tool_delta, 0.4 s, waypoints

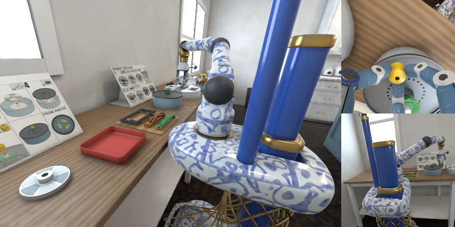R 96 196 1140, 0 100 -1, -39 -1 -92, 18, tips 0 -19 146, 14 9 146, -13 7 146. Base. Camera 360, 1 36 93, 100 -4 0

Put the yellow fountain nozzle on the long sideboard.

R545461567500500500485t500515493i482488489m517490489 B500500500
